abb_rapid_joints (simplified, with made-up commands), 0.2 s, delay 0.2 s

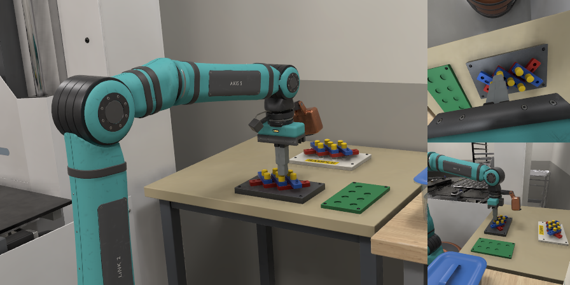R joints -6 -3 102 0 81 -6, 627 59 66, 0 0 -100, -21 98 0, 0. Camera -495 -1001 549, 63 74 -25, 74 -66 -8
MoveAbsJ [-5.9,-2.5,101.9,0.2,80.7,-6.2], v10, fine, tool0;
g_MoveTo 0.0;

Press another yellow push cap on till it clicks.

MoveAbsJ [-4.3,-0.7,100.2,0.2,80.4,-7.8], v80, fine, tool0;
g_MoveTo 0.1;
